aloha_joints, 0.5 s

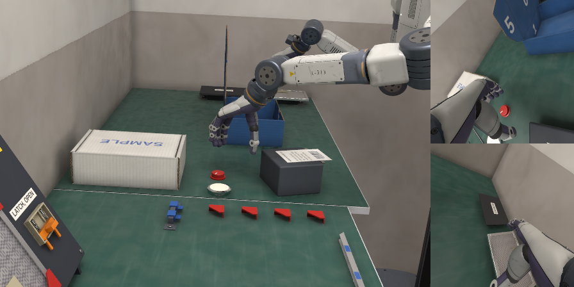R joints -8 16 18 123 1 -85 32, 430 -418 93, 5 2 -100, 75 -66 2, 96, tips 15 -34 109, 21 127 109, 4 128 110, -12 129 106, -31 123 85. L joints 53 56 -71 90 73 -42 -7, 581 273 83, -1 3 -100, -79 61 3, 79, tips 15 0 124, 21 -94 125, 4 -93 126, -12 -94 122, -27 -95 107. Torso joints 772. Camera 615 1524 520, 2 -94 -33, -100 -3 5
[0.931, 0.979, -1.244, 1.572, 1.282, -0.739, -0.121, 0.82, 0.015, 0.000, 0.124, 0.021, -0.094, 0.125, 0.004, -0.093, 0.126, -0.012, -0.094, 0.122, -0.027, -0.095, 0.107, -0.135, 0.279, 0.312, 2.143, 0.018, -1.479, 0.553, 1.00, 0.015, -0.034, 0.109, 0.021, 0.127, 0.109, 0.004, 0.128, 0.110, -0.012, 0.129, 0.106, -0.031, 0.123, 0.085, 0.772]

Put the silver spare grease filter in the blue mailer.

[0.916, 1.016, -1.250, 1.453, 1.208, -0.648, 0.085, 0.82, 0.015, 0.001, 0.124, 0.021, -0.093, 0.125, 0.004, -0.093, 0.126, -0.012, -0.094, 0.122, -0.028, -0.095, 0.107, -0.013, 0.220, 0.321, 2.012, -0.339, -1.712, 0.958, 1.00, 0.015, -0.034, 0.108, 0.021, 0.127, 0.109, 0.004, 0.128, 0.110, -0.012, 0.128, 0.106, -0.031, 0.123, 0.085, 0.772]
